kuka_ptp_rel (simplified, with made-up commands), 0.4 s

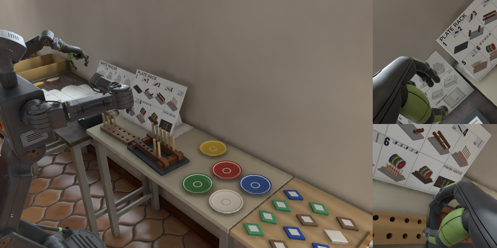R joints 93 21 -95 104 -124 95 -76, 501 -48 172, -1 0 -100, 93 -36 -1, 36, tips 15 21 124, 24 72 125, 7 72 125, -9 40 66, -21 39 59. L joints 95 73 -67 116 81 -73 30, 480 291 346, 17 -5 -98, -95 25 -18, 44, tips 15 -17 124, 24 -76 126, 6 -76 125, -10 -40 66, -22 -39 59. Torso joints 471. Base. Camera -357 -1463 998, 59 64 -49, 72 -69 -3

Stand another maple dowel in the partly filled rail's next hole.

R: PTP_REL {A1 -2.50, A2 -18.00, A3 -0.91, A4 -17.59, A5 -0.22, A6 2.19, A7 5.26}
R: GRIP(36.0)
L: PTP_REL {A1 0.05, A2 -0.08, A3 0.00, A4 0.07, A5 -0.06, A6 -0.09, A7 0.13}
L: GRIP(44.0)
